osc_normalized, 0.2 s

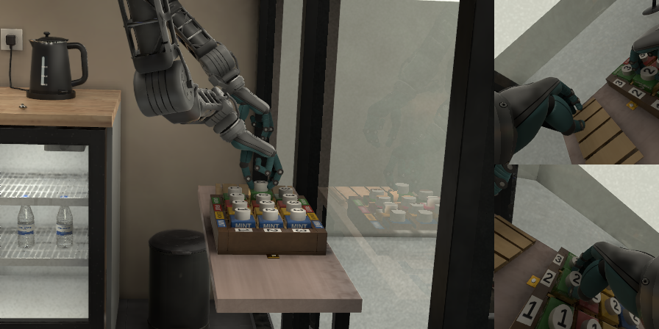R 353 87 97, 8 1 -100, 100 -4 8, 28, tips 14 26 124, 23 68 126, 6 68 125, -10 43 56. L 355 290 165, 0 0 -100, -98 18 0, 20, tips 15 -29 124, 24 -64 125, 6 -64 125, -10 -40 66. Base. Camera 116 -1829 582, 10 97 -22, 99 -10 4

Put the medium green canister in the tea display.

[-0.006, 0.002, -0.073, 0.000, 0.000, 0.000, 0.73, 0.000, 0.000, 0.000, 0.000, 0.000, 0.000, 0.000, 0.000, 0.000, 0.000, 0.000, 0.000, 0.000, 0.000, 0.000, 0.000, 0.000, 0.000, 0.57, 0.000, 0.000, 0.000, 0.000, 0.000, 0.000, 0.000, 0.000, 0.000, 0.000, 0.000, 0.000, 0.000, 0.000, 0.000]
